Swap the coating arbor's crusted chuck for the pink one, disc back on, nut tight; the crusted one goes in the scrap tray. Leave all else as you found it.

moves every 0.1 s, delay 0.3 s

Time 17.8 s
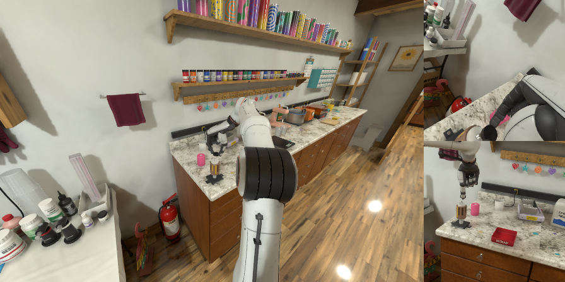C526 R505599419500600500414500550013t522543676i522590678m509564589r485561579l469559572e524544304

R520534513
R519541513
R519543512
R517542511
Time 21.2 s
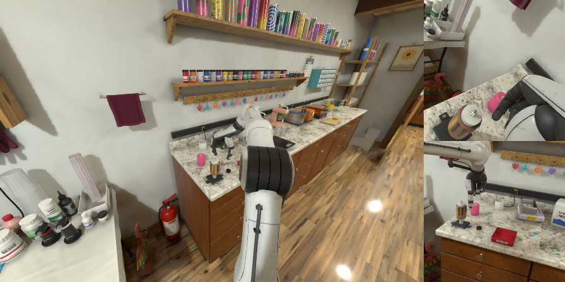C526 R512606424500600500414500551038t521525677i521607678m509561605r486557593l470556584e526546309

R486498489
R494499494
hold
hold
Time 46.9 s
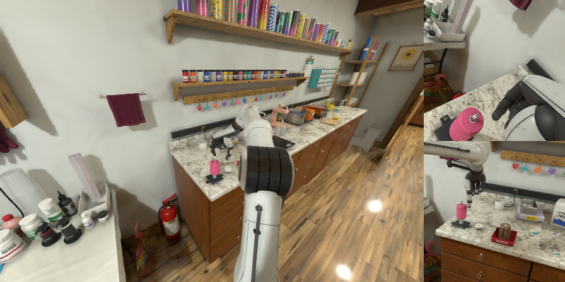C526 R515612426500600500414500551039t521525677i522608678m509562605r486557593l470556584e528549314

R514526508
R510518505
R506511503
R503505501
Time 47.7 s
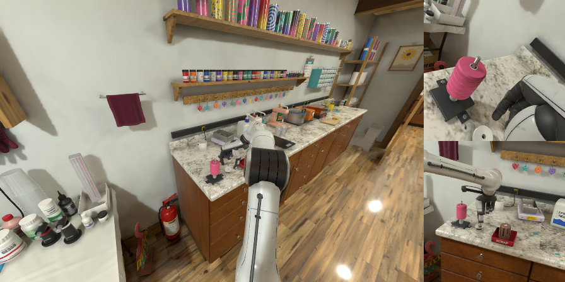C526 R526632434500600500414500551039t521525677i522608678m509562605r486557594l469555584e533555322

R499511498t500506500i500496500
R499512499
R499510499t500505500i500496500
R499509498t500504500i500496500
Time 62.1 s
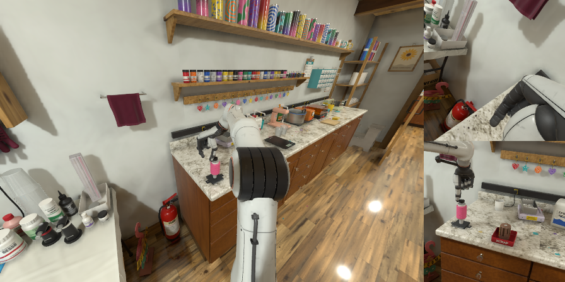C526 R491607423500600499414500551019t529539676i522594678m509564590r485560580l469560572e521545308

R524501489t494490502
R515500480t499488502
R503500476t503489502r499500500l501500500
R491499478t506493501
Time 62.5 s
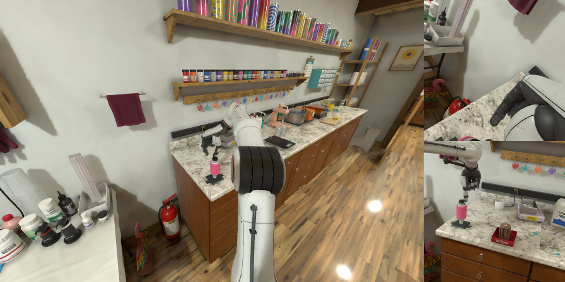C526 R500607425500600500414500551015t515543675i522594678m509564590r486560580l468560572e523546309

R482499485t507498501
R478499496t506502500
R478499506t505506499
R485500517t502510499
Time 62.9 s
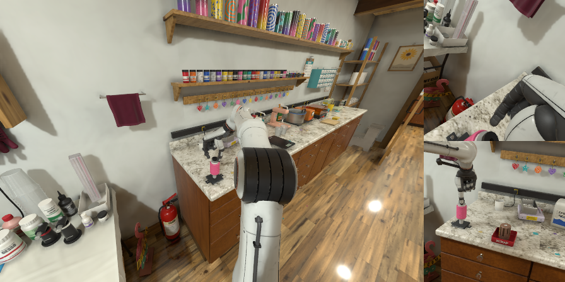C526 R498608417500600500414500551030t519528677i522594678m509564590r486560580l468560572e522543302

R496500524t498512498
R511500522t494509499
R522500516t489505499
R526500502t489497500
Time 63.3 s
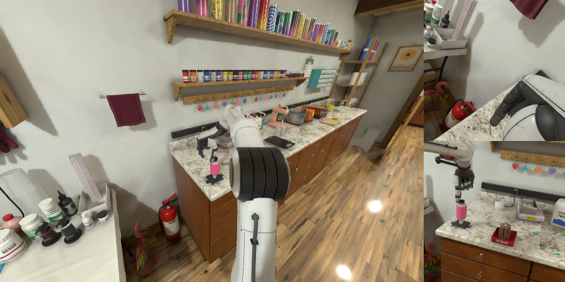C526 R491608423500600499414500551023t532535677i522594678m509564590r486560580l468560572e521545308

R524501490t492491502
R516500480t496487503
R504500476t501486503
R491499477t506489502
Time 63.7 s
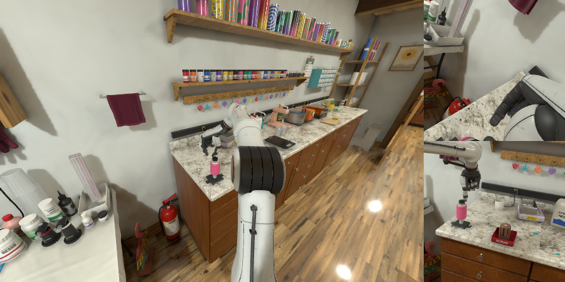C526 R500608425500600500414500551010t517547674i522594678m509564590r486560580l468560572e523546309

R482499484t508495501
R478499495t509500501
R478499506t507505500
R485499517t504509499
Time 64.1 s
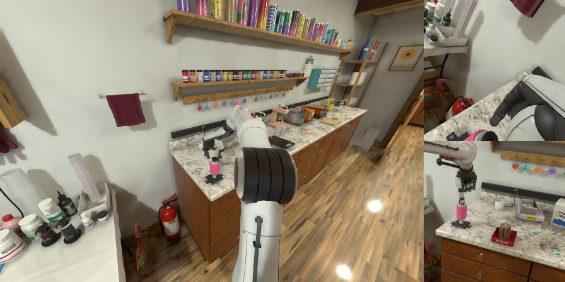C526 R499608418500600500414499551028t515529677i522594678m509564590r486560580l468560572e523543303

R495499524t500513498
R510499523t495511498
R522499516t490508499
R527499502t488499500
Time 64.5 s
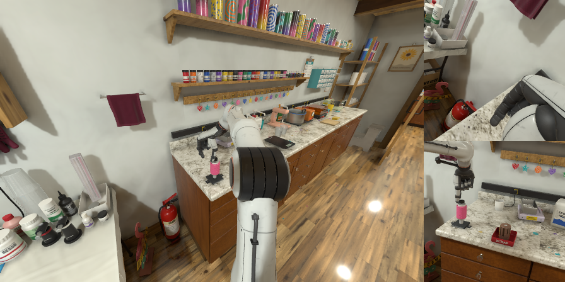C526 R491608423500600499414500551025t534532677i522594678m509564590r486560580l468560572e521545308

R525501490t490492502
R516500480t494486503
R506500476t500484504
R503500480t506486503r501500500
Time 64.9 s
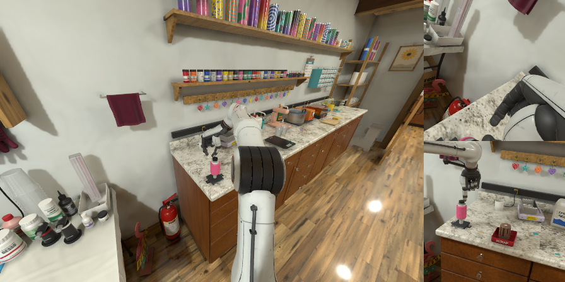C526 R499608426500600500414500551007t520551673i522594678m509564590r486560580l468560572e523547311

R505499488t508492502
R506498495t505499500i500501500m500500503r500499502l500499502
Rt503504500m500497506r500498506l501496504
Rt501506499m500499510r500499505l500498504
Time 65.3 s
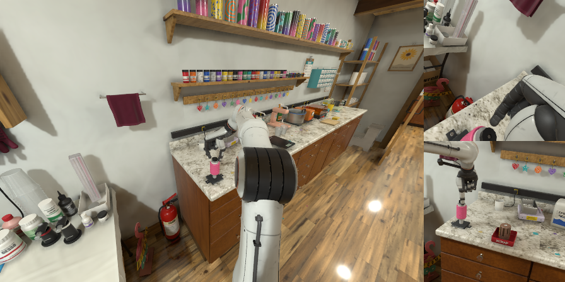C526 R503607418500600501414499551026t519532677i522594678m509564590r487560580l468560572e523543303

Rm500500507r499498509l502498507
R499499499m500500504r499499507l501500505
R495500502m500500503r500499506l501500504
R491501502m500500503r500500503l500500502
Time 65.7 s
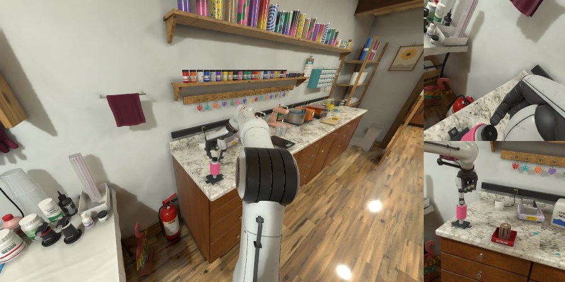C526 R503607418500600500414500551021t521536677i522596678m509562599r486558587l469557578e523543303

R485501495m500500503r500500502l500500502
R483499486m500500503l500500502
R502499480t502506500m500500503l501500502
R523499481t502507500l501499501
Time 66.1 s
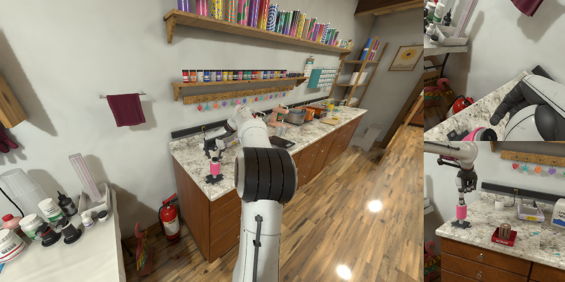C526 R500608418500600500414500551025t520532677i522596678m509561602r486557593l469556582e522543303

R524499498t500502500m500501502l501499501
R513500516t500499500
R514500523
R519500521i499497499
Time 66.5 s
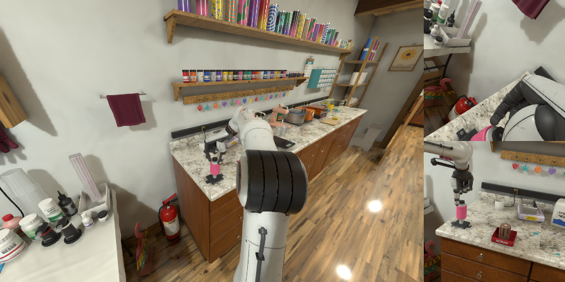C526 R504608412500600501414500551019t522539677i522596678m509561604r486557593l470556584e523541297

R501500520i499494499
R478500518i499494499
R476499500i500499500
R488499481
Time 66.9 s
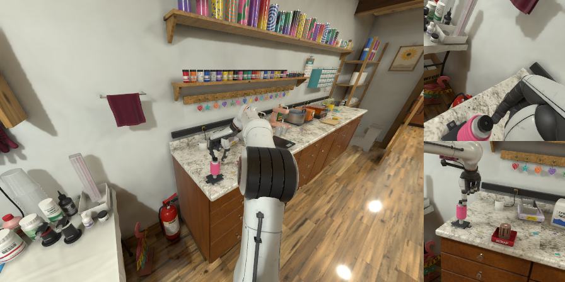C526 R507608422499600499414500551021t521537677i521596678m509562605r486557594l470555584e525545307

R487498475t503502500
R484498478t505504500
R501499479t506507499
R523499481t504507499
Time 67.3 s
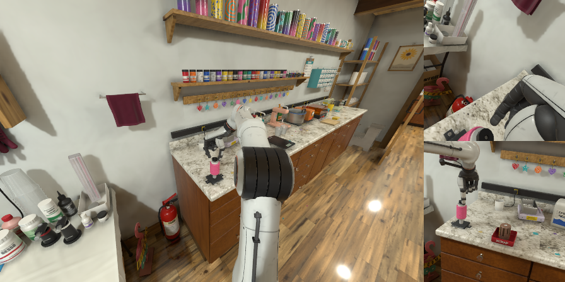C526 R500608418500600500414500551026t518532677i522595678m509562605r486557594l470555584e522543303

R525499498t500501500
R514499516
R514500523t498499500
R518500521t499499500
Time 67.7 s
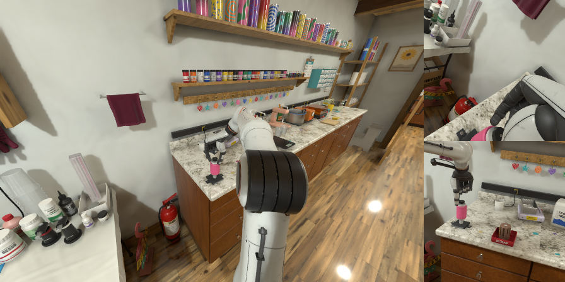C526 R504608413499600501414499551019t523539677i522597678m509562606r486557594l470555584e523541298

R501500520i499494499
R478500517i500494499
R476499500i500499500
R487499482
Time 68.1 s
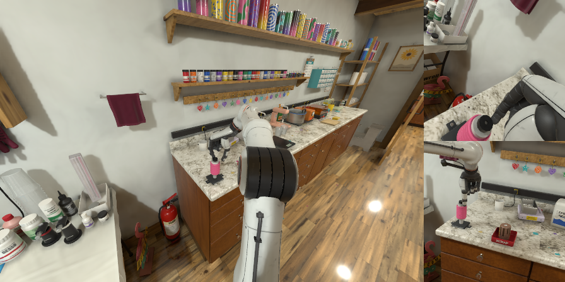C526 R509608421500600500414500551021t522537677i521597678m509562605r486557594l470555584e525544305

R487498475
R483498477t506503500
R501498478t507507499
R523499481t505507499
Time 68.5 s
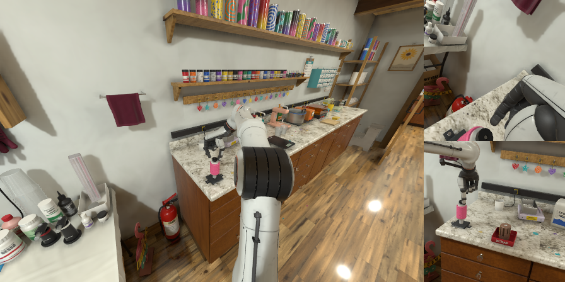C526 R500608418500600500414500551025t516532677i522595678m509562605r486557594l470555584e522543303

R524499498t501501500
R514499516t499499500
R514500523t498499500
R519500523
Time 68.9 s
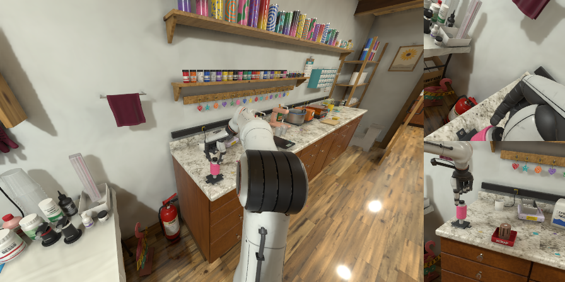C526 R504608413499600500414499551019t524539677i522596678m509562605r486557594l470555584e523541298

R501500521
R478500517i499494498
R476500500i500499499
R489499482
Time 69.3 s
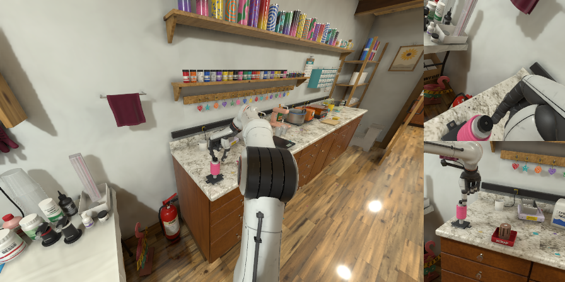C526 R507608422499600499414500551020t522538677i522596678m509562605r486557594l470555584e525545308

R501497480i500501501
R505497487t506502500
R505499495t504502500
Rt501501500
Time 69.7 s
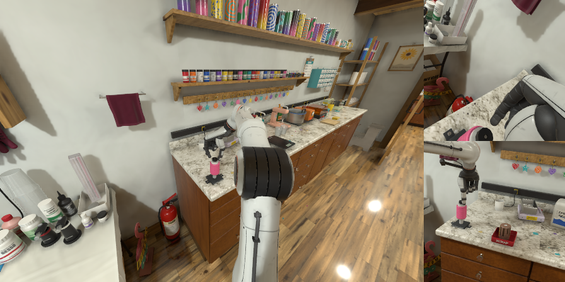C526 R502608419500600500414500551022t519536677i522595678m509562606r486557594l470555584e523544304

Rt499500500
hold
Rt499502500i500496500
Rt499505500i500493500
Rt500505500
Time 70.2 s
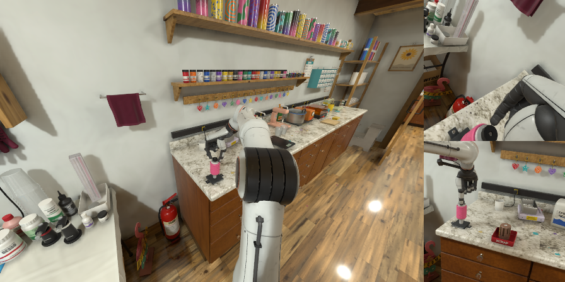C526 R503608418500600500414500551020t522537677i521596678m509562605r486557594l470555584e523543303

Rt500505500i501493500
Rt500499500i500497499
Rt501509497i502488496m500500498r500500498l500500499
Rt502520494i503478493m500499495r500500496l501500496
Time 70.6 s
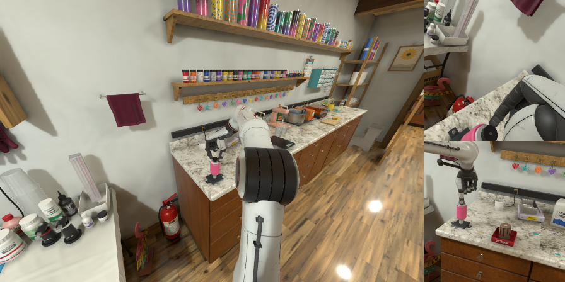C526 R503608418500600500414500551013t521542677i522591679m509562605r486557594l470555584e523543303

Rt503527491i505472490r500500496
Rm500500495r500500496l501501496
Rm500500495r500500496l501501496
Ri503472490r500501496
Rm500500496r500501496l500501497
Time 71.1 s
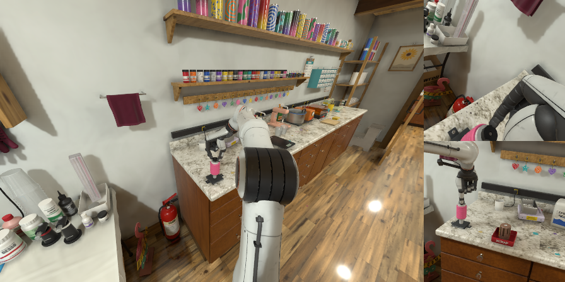C526 R503608418500600500414500551011t522543676i523589678m509562601r486557590l470556581e523543303

Ri504472490m500500496r500501496l500501497
hold
Rm500500496r499501497l500501497
hold
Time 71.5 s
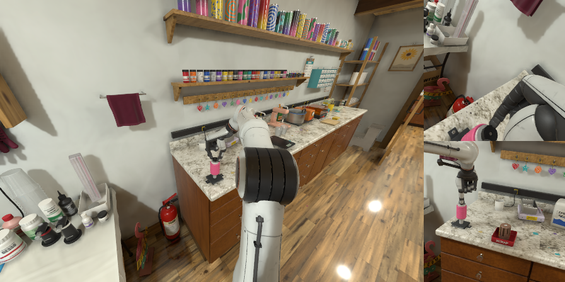C526 R503608418500600500414500551011t521543676i522589678m509562596r486557585l470557577e524543303

Rm500501497r499502498l500501498
hold
Rm500502498r500502498l500501499
R501499498500501500500
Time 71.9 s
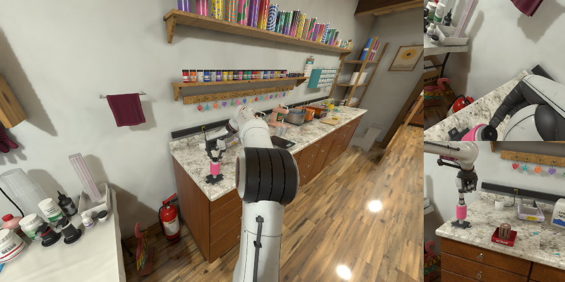C526 R503608418500600500414500551011t521543676i522589678m510562591r486558581l469559573e524543303

R501499498500508500500
R500498498500516500500
R500498498500519499500
R501499499501519499500
R501499499501519499500
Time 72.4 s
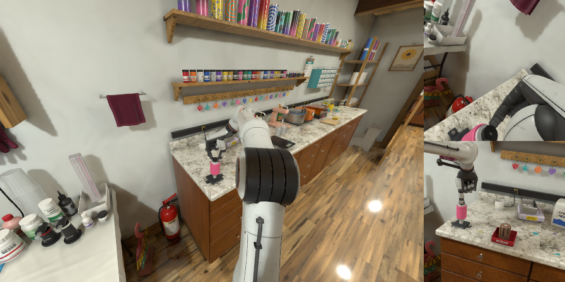C526 R503608418499600500418500558012t520543676i522589678m510564589r486560579l469560572e523542299

R501498499501520499500
R501498499501520499500t508526492r500501500
R501499499501519499500
R501499499501514499500
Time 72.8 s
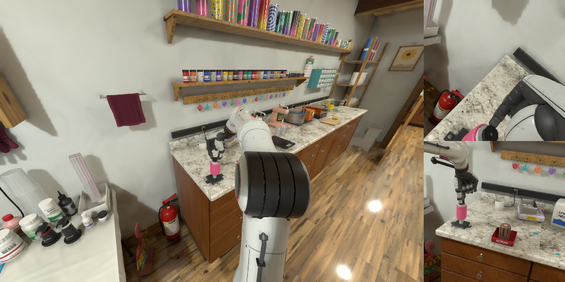C526 R503608418500600499438500578012t518543676i522589678m510564589r486560579l469560572e521540291

R501498499501509500500
R501499499500507500500t510526492i504473490
R501499499500500500500
hold
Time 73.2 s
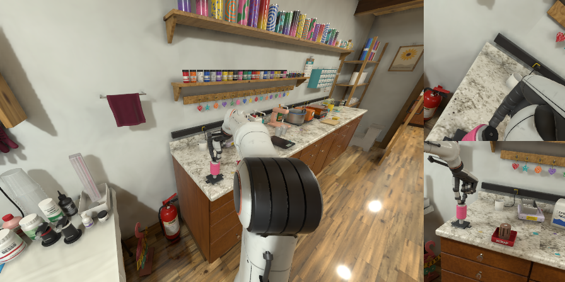C526 R503608418500600500458500591012t517543676i522589678m510564589r486561580l469560572e520538286

hold
hold
Rt511526492
Rt510523493i503477492
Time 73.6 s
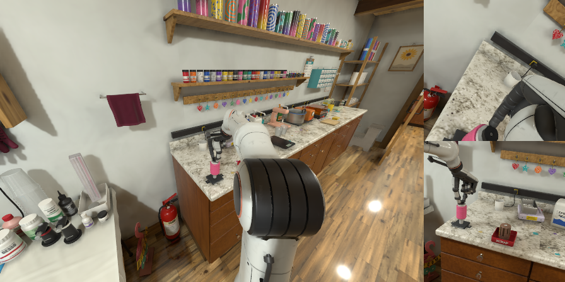C526 R503608418499600500458500591012t518543676i522589678m510564589r486561580l469560572e520539287

Rt504510498i501490498
R500500499t499500500i500501500
Rt500499500i500501500
R501499499t501498500i500502500
R501499499500500500500t501498500i500502500
R500498499t501496500i500504500m500500501r500500501l500500501
R500491499t502491500i499511499m500499507r500498506l500499502
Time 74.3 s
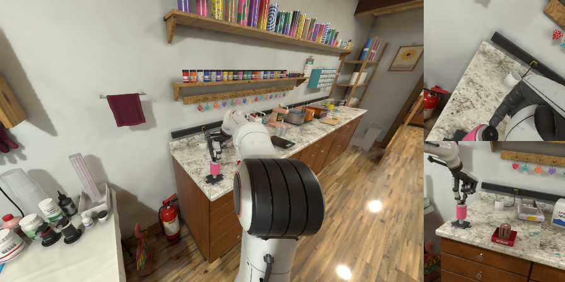C526 R503608418499600500458500591015t517541676i522591678m510564589r486561580l469560572e520539287

R500482499t503486500i499515499m499499508r500498505l501497507
R501473496t503484501i500516500m499500508r500498509l502495507
R501468491i500510500m499500508l501498507
R503466479m500499507r500499507
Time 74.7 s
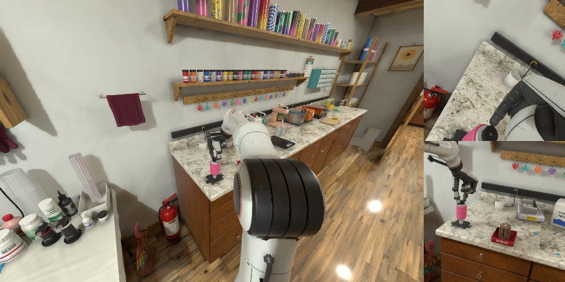C526 R503605418499600500458500591026t519534676i522599678m510563593r486559583l468559574e520538286

R506469466m500498506r500500503l500501504
R507476461m500499503r500500503
R506482463r500499501l501500502
R504487472
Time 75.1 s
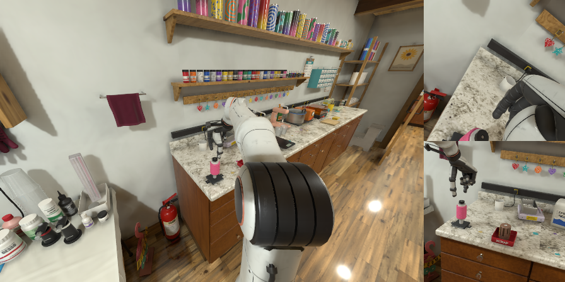C526 R504592411499600501458499591045t521521677i522612678m509563603r486558592l469556582e520537278

R503491481
R502496490
hold
R500501499
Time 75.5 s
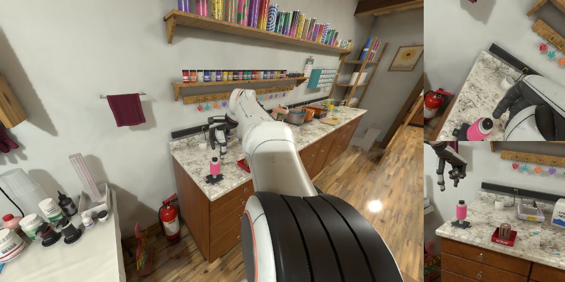C526 R506584397499600501459498591045t521520677i522612678m509562605r486557593l470556584e520537266

hold
hold
hold
hold
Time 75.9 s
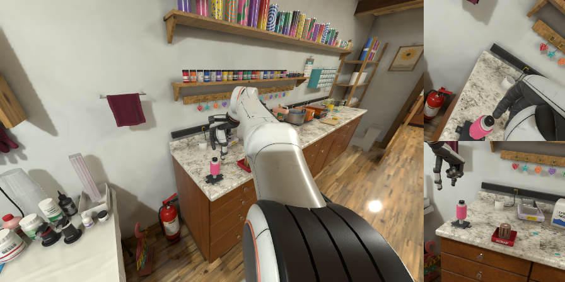C526 R506584395499600500458499591045t521520677i522612678m509562605r486557593l470556584e520537266

hold
hold
hold
hold
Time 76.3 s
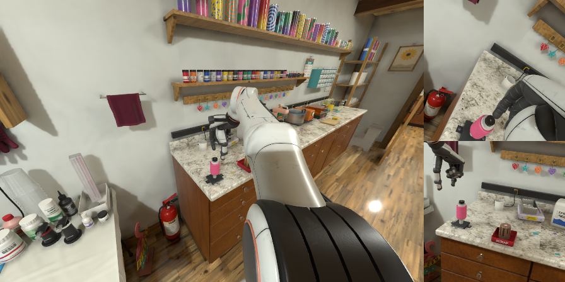C526 R506584395499600500458500591045t521520677i522612678m509562605r486557593l470556584e520537266

hold
hold
hold
hold
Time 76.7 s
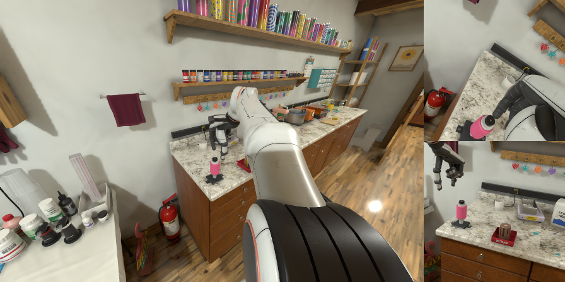C526 R506584395499600500458500591045t521520677i522612678m509562605r486557593l470556584e520537266

done
